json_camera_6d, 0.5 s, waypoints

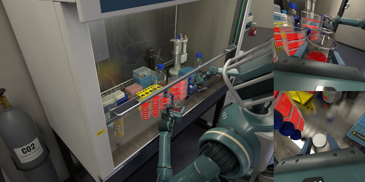R 395 -24 1395, -72 59 37, 1 -52 86, 50. L 245 99 1135, 46 -43 78, 89 20 -41, 71. Camera 1535, -5 -86 -51
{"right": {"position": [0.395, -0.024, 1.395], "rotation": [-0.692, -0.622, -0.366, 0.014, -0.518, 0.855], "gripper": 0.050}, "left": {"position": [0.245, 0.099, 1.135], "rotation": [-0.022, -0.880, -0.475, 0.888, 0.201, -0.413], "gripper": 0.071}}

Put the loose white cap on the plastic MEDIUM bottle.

{"right": {"position": [0.397, -0.026, 1.391], "rotation": [-0.692, -0.625, -0.361, 0.023, -0.519, 0.855], "gripper": 0.001}, "left": {"position": [0.245, 0.100, 1.135], "rotation": [-0.019, -0.879, -0.476, 0.889, 0.203, -0.411], "gripper": 0.062}}
